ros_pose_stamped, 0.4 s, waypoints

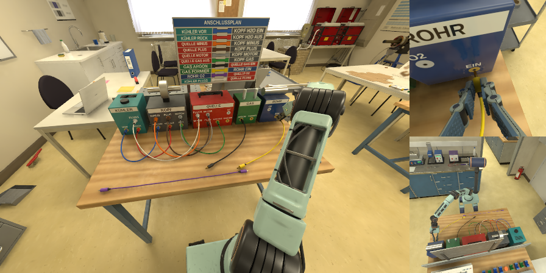R 660 -470 59, 57 -12 -81, 0 -99 14, 14. Base. Head -9 41. Camera 3 122 546, 74 -11 -66, -15 -99 0
pose: {position: {x: 0.6597, y: -0.4697, z: 0.0591}, orientation: {x: 0.952, y: 0.020, z: 0.299, w: 0.068}}
gripper: {position: 0.0135}
base: {forward: 0.0000, left: 0.0000, turn_left: 0.000}
head: {pan: -0.151, tilt: 0.720}

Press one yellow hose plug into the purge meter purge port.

pose: {position: {x: 0.6780, y: -0.4703, z: 0.0586}, orientation: {x: 0.951, y: 0.020, z: 0.300, w: 0.068}}
gripper: {position: 0.0000}
base: {forward: -0.0001, left: 0.0000, turn_left: 0.000}
head: {pan: -0.148, tilt: 0.720}
